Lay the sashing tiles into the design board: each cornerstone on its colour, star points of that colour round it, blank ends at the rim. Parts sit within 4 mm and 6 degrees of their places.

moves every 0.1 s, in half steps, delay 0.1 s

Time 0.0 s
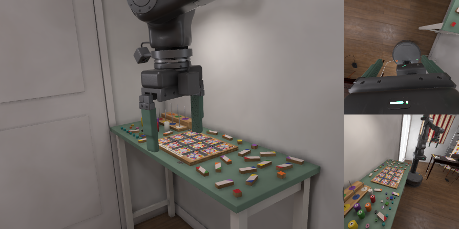C514 R499540368500600500569500573110e572446322

hold
B501501498
B504504494
B508507489
B513511483
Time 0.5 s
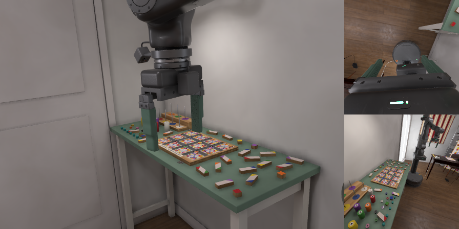C514 R498540369500600500570500572110e569446322

B517515478
B521518472
B525521467
B529524461
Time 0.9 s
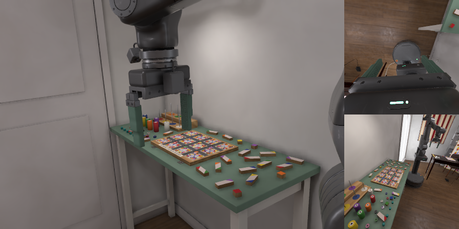C514 R491540376500600500575500566110e559446324

B533527456
B536530452
B539532448
B543534444
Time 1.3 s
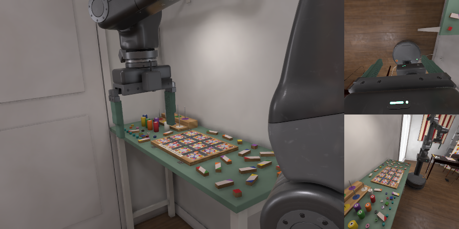C514 R481540390500600500584500554110e541446329

B546536440
B548539437
B550540433
B553542431
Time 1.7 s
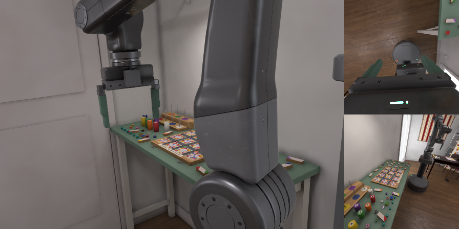C514 R471540410500600500593500537110e518446339

B555543429
B557544427
B558544425
B558545424
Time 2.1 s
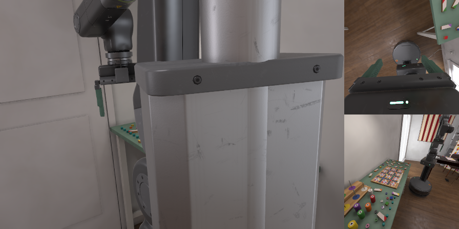C514 R464540436500600500599500516110e494446356

B558545423
B558546423
R502500501 B559546424
B558545425
